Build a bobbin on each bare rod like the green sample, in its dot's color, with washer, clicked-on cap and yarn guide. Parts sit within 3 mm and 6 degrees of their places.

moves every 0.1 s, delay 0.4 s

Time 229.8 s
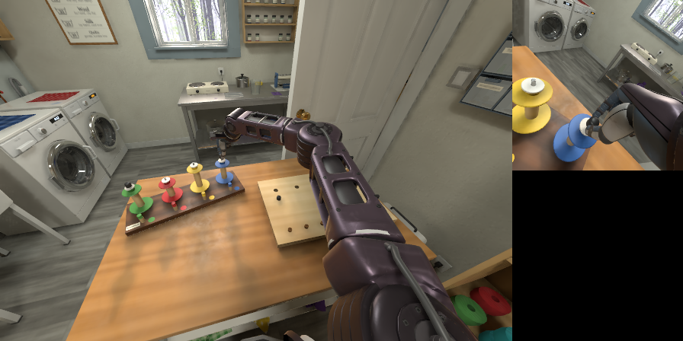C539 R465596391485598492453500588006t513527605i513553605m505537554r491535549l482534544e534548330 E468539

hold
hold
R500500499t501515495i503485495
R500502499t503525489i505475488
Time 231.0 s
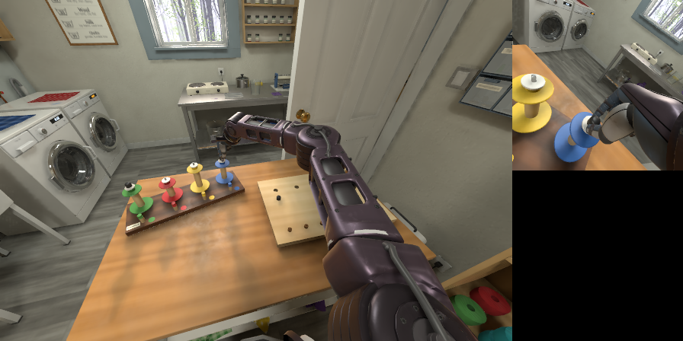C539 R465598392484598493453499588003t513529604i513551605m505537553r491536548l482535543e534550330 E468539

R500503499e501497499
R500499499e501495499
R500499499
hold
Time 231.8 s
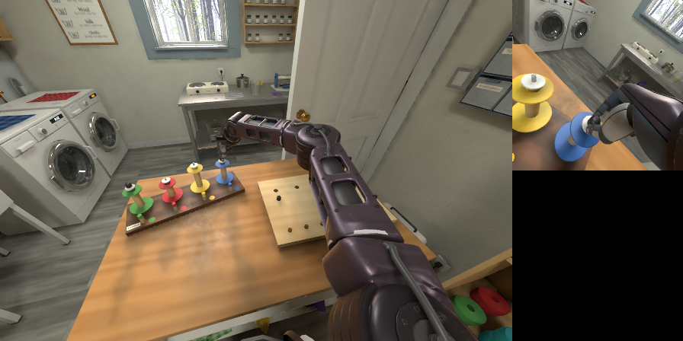C539 R465598391484598492453500588003t513529604i513551605m505537553r491536547l482535543e534549330 E468539

Rt500496500i500504500
Ri500503500
hold
Rt500497500m500499503r500499502l500500501
Rm500500505r500499503l500498504
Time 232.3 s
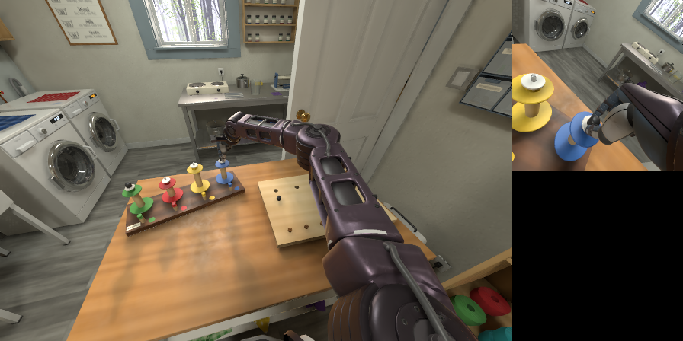C539 R466599391485598492453500588007t513526604i513553605m505537553r491536547l482535543e534549330 E468539

R499496499i500501500m500500506l500499503
R499491499r500499505l501498504
R500488499m500501503l500500503
R500487499m500500502r500499504
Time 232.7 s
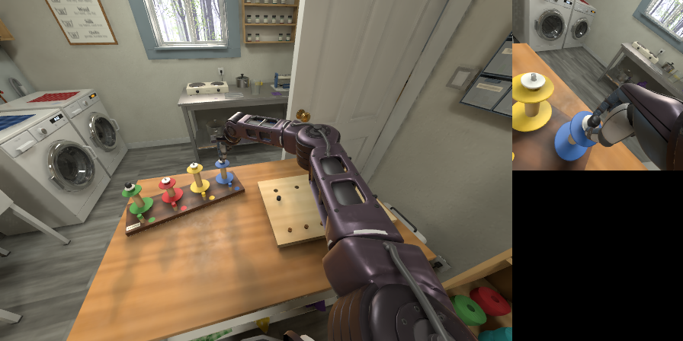C539 R466599391485598492453500588011t513523604i513556605m505537555r491535549l482535544e534549330 E468539

R500490499l500500501
Rm500500502r500500502l501499502
hold
hold
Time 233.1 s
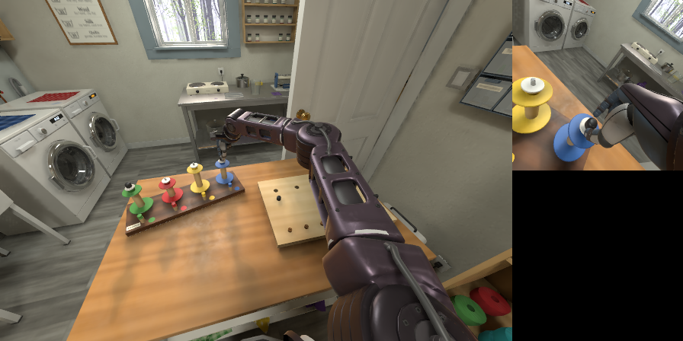C539 R466595391485598492453500588013t513522604i513557605m505537560r492534554l481534548e534547330 E468539

Rt500504500i500496500m500499501
hold
Ri500496500
Rt500503500i500495500
Rt500503500
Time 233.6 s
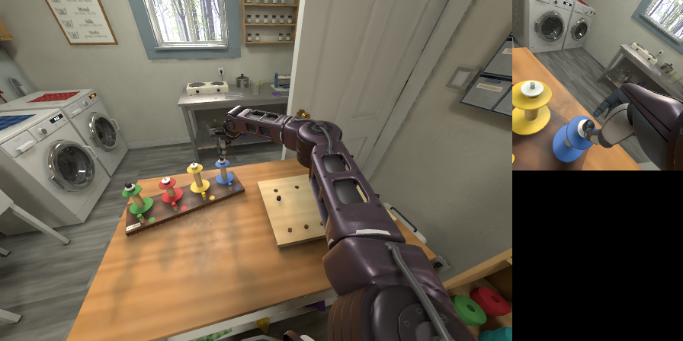C539 R466594391485598492453500588013t513522604i513557605m506537561r492534555l482533550e534547329 E468539

Rt500503500i500495500
Rt500503500i501495500
Rt500503500i501495500
Rt500503500i501495500
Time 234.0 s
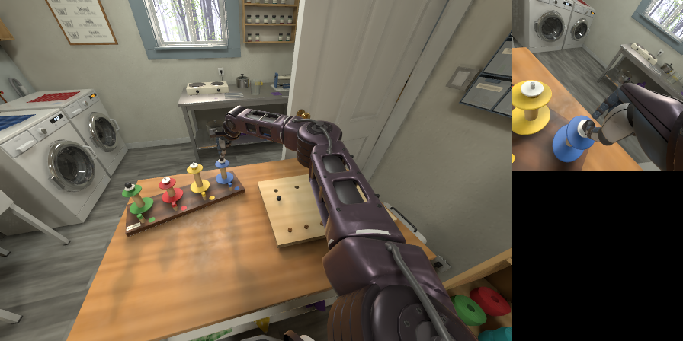C539 R466594391485598492453500588005t513526604i513551605m506536562r492534556l482533550e534547329 E468539

Rt500504500i500495499
hold
Rt500504500
R500501498t500504500i500499500
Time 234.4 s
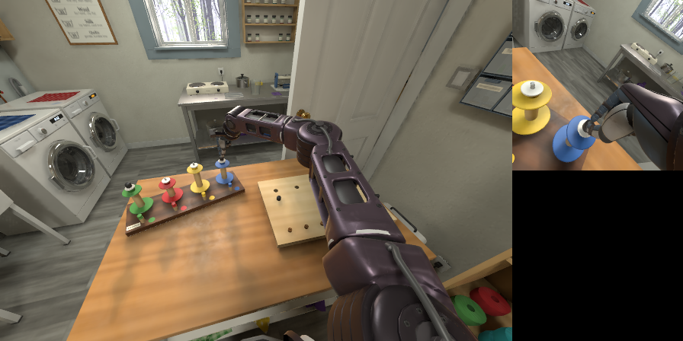C539 R466594391485598492453500588000t513530604i514546606m506536562r492534556l482533550e534547329 E468539

R500504498t500505500
R500508499t500504499i501495499l500500499
R499511499t501510496i502489496m500500498r500500498l500500498
R499512499t501513495i502486495m500500497
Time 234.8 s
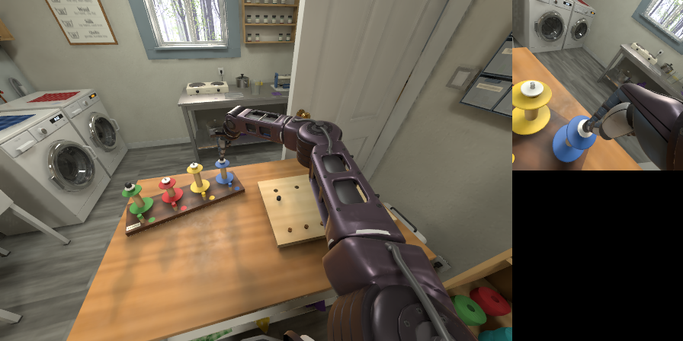C539 R466594391485598492453500588000t513533605i514543605m506536562r492534556l482533550e534547329 E468539

R500512499t501510497i502489496r500500497l501500498
R500512499t501509497i502490496m500500497l501500498
Rr500500498
hold
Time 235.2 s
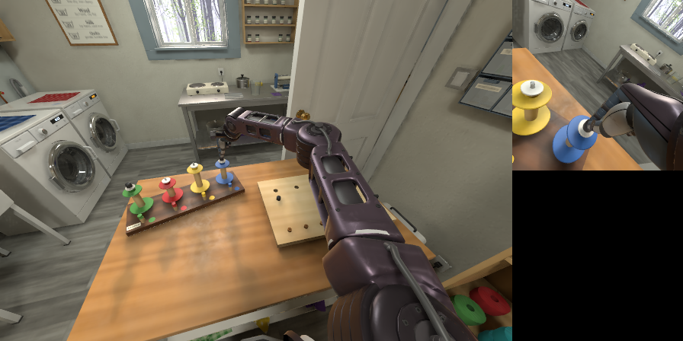C539 R465595392484598493453499588000t513534605i514544606m506536561r492534554l482533549e533548330 E468539

R499511498m500500499r500501498l500501499
R499508498
R499505498
R499501498
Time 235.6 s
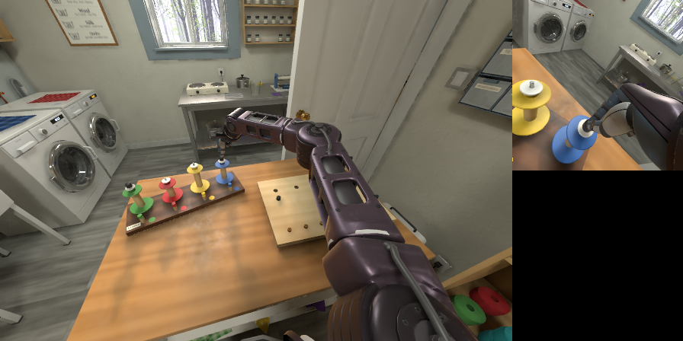C539 R465595392483598493453498588000t513534605i514543605m506536558r492534552l483533547e533548330 E468539

R499499498
R499498498t500503499i500496499m500500501r500500501l500500501
Rt500493500i499507500m500500503r500499502l500499502
Rt500487500i498516501m500500505r500498503l500498503
Rt500487500i498516501r500499503l500499502
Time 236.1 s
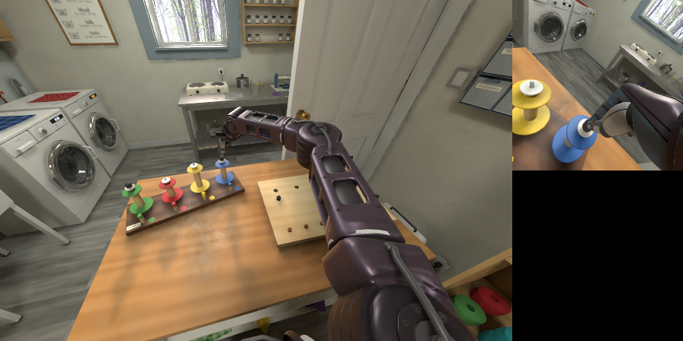C539 R466595392484598492453500588000t513535604i514543605m506536557r492535551l482534546e534547330 E468539

Ri499510500
Rl500501501
Rr500501501
hold
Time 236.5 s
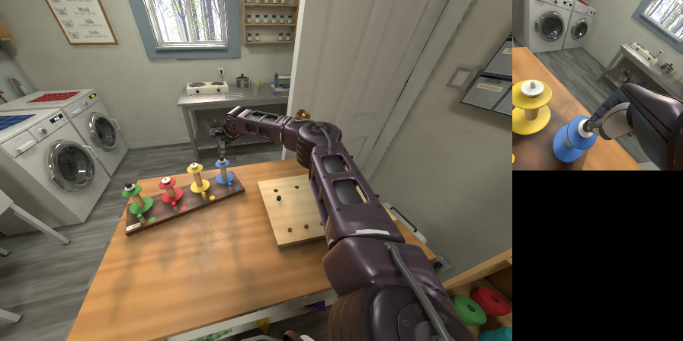C539 R465594391485598492453500588004t513527604i513552606m506536561r492533553l482532548e534547330 E468539

hold
R500500498
R500503498
R500507499
R500509499
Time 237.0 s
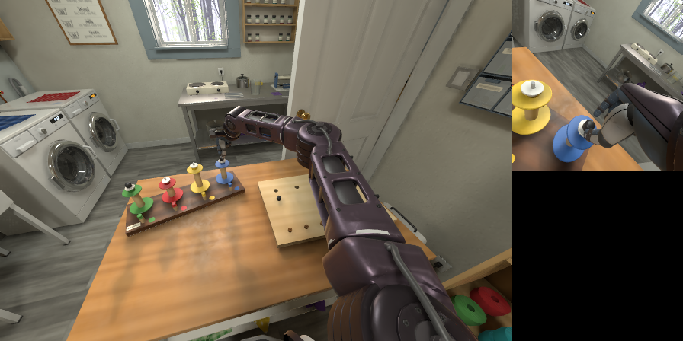C539 R466594391485598492453500588014t513521604i513558606m506536562r492534555l482533550e534547330 E468539

R499508499
R499505498
hold
hold
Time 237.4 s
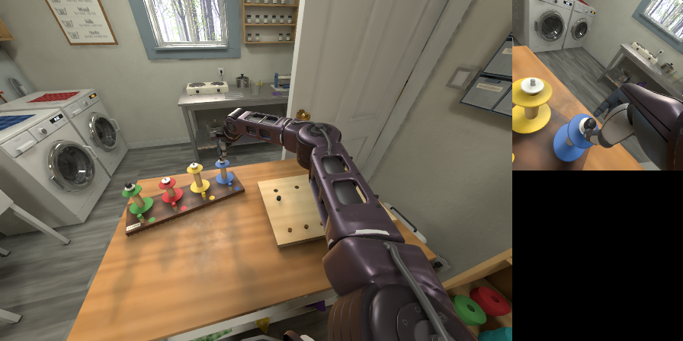C539 R466597391485598492453500588014t513521604i513558606m506536562r492534555l482533550e534549330 E468539

Rt500505500i500494500
R500499499
Rt500505500i500493500
Rt500505500i501493500
Rt500501500i501497499
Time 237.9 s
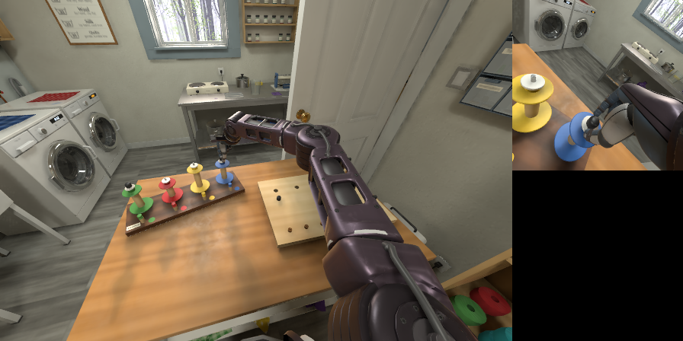C539 R465598391485598492453500588014t513521604i513558606m506536562r492534555l482533550e534549330 E468539

Rt500505498i501493497
Rt501510497i502488496m500500498r500500498l501500498
Rt501514496i502485495m500500497
Rt501513496r500500497
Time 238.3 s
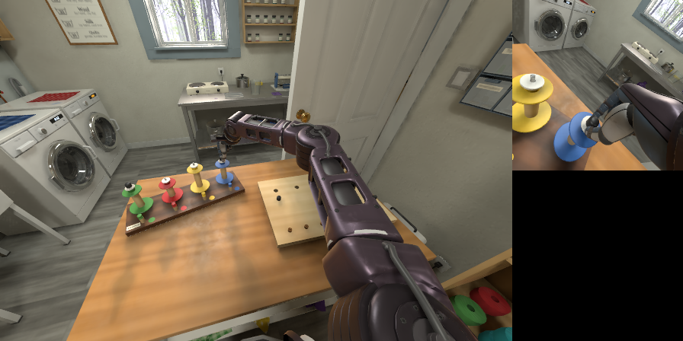C539 R466598391485598492453500588007t513525605i513552606m506536562r492534555l482533550e534549330 E468539

R500497498m500500497l500500498
R500495498m500500497r500500498
Rr500500498l500500498
hold
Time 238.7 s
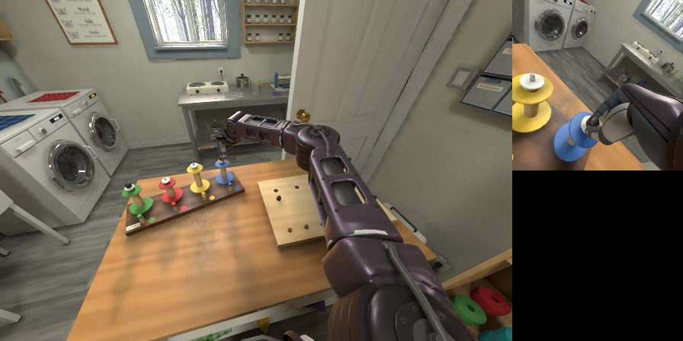C539 R466599391485598492453500588005t513526604i513551606m506537560r492534553l482533548e534549330 E468539

Rt502513496m500500497r500500498l501501498
hold
Rr500500498l500501498
R500499498m500500498r500501498
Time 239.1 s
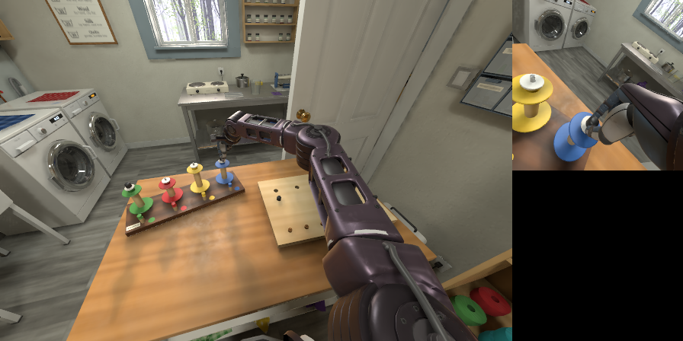C539 R466598391485598492453500588005t513526604i513551606m506537557r492534551l482533546e534549329 E468539

hold
hold
Rm500501499r499501499l500501499
Rt501508498i501491497r500501499
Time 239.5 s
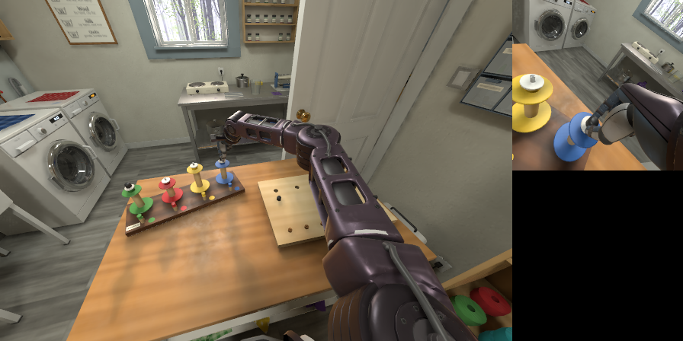C539 R466598391485598492453500588005t513526604i513551606m506537554r492534549l482534544e534549329 E468539

Rt500501500i500499500m500500501r500499500l500500501
Rt500498500i500502500m500499501r500499501l500499501
Rt500496500i500504500
Rt500496500i500504500
hold
Rt500499500i499503500m500500501r500500501l501500501
Ri500501500m500500505r500500502l500500501
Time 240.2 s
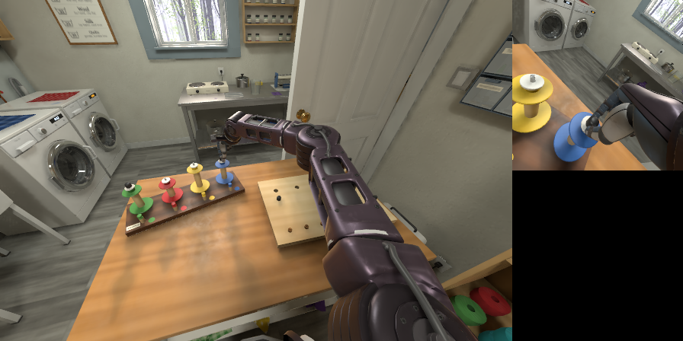C539 R466598391485598492453500588008t512525605i513553606m506537554r492534548l482534544e534549330 E468539

Ri500500499r500501504l501499504
Rr500500504l500499504
R501495498t500497500i500503500r500500502l500499502
R504484497i500503500m499500502r500500502l500500501
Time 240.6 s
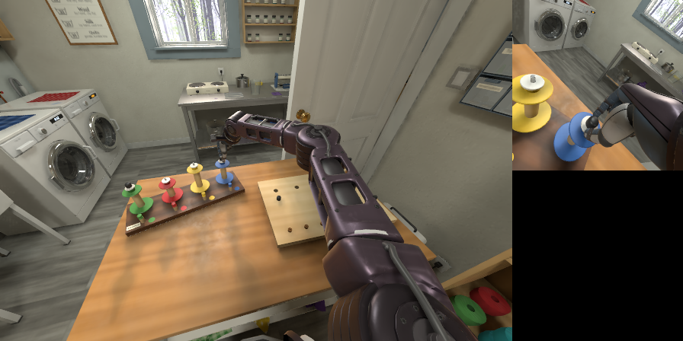C539 R466598391485598492453500588012t512522605i513556606m506537554r492534549l482534544e534549330 E468539

R513478493r500500502l500500501
R528481486
R543491481m500500502l500500501
R551501478r500500501l500500501
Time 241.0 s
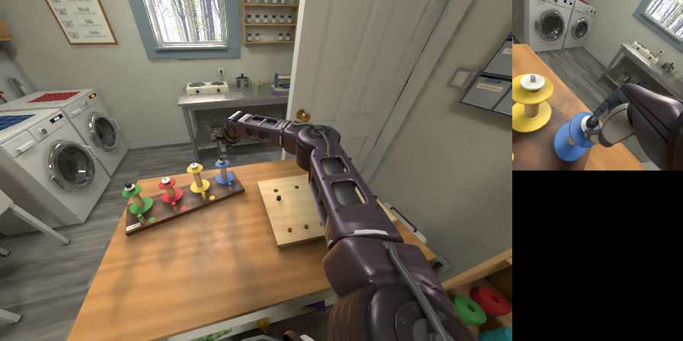C539 R466597391485598492453500588014t512521605i513558605m506537559r492534553l482533548e535548329 E468539

R553509476m500500502
R553512476l501500501e555505479
R553514476e553506475
R553514476
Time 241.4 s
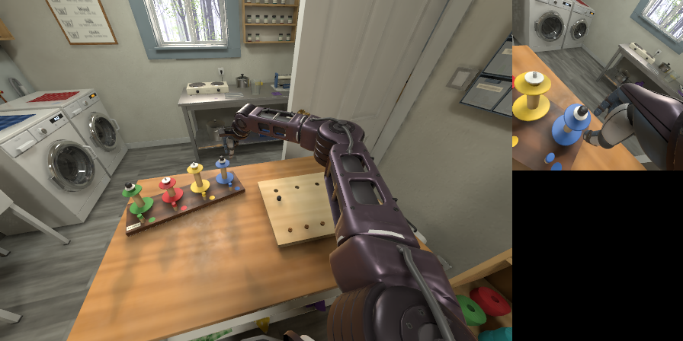C539 R478591386485599492453500588017t512519605i513560605m505536561r492534555l482533549e552546327 E468539

R553514476
R553514477
R553515477
R553514477
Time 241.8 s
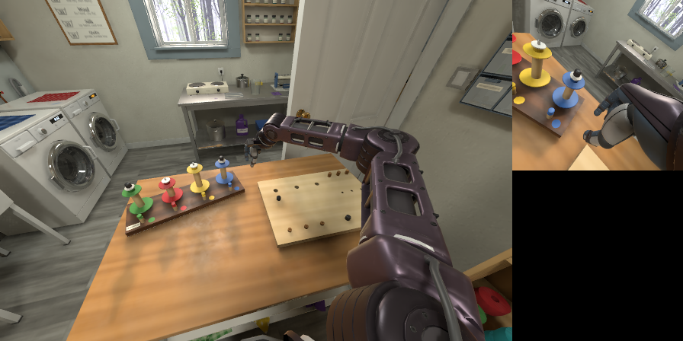C539 R500597377484598492453499588017t512519605i513560605m505536562r492534555l482533550e573549317 E468539

R552514477
R552514477
R552514477e526511457
R552514477
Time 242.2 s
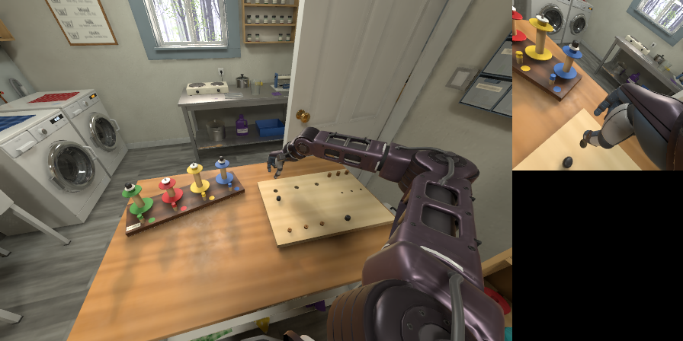C539 R521603368484598492453500588017t512519605i513560605m505536562r492534555l482533550e590554303 E468539

R552514478
R553514478
R552514478e512508463
R552514478e510511462
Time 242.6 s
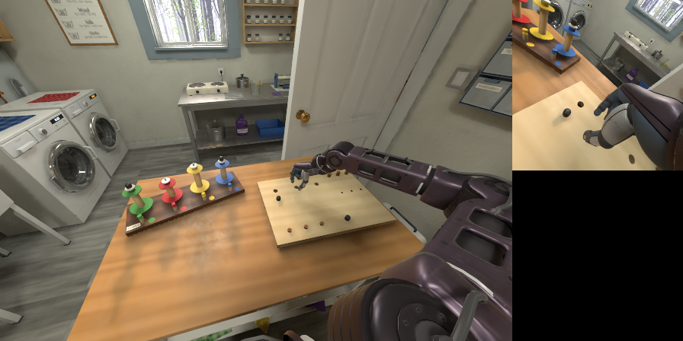C539 R543608359484598492453500588017t512519605i513560605m505536562r492534555l482533550e601558286 E468539

R550514478e507511466
R547514480e504511472
R540513483
R529513488
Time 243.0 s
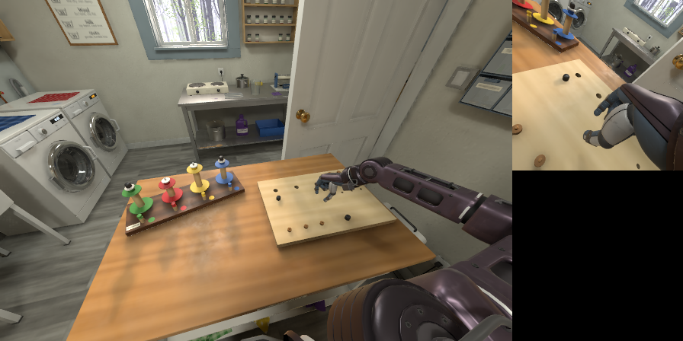C539 R564614350484598492453500588017t512519605i513560605m505536562r492534555l482533550e606561271 E468539

R518511492
R508507497
R501504499
hold
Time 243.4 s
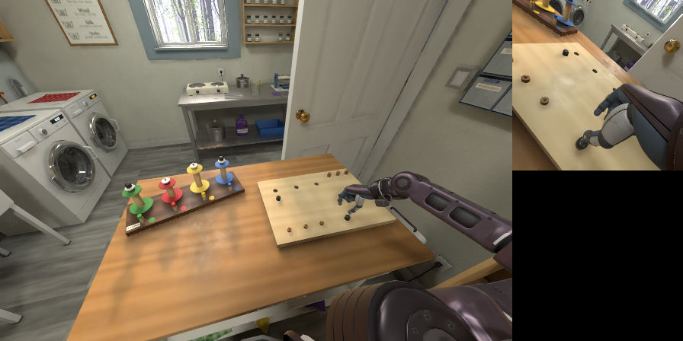C539 R582620343484598492453500588017t512519605i513560605m505536562r492534555l482533550e607565261 E468539

hold
hold
hold
hold
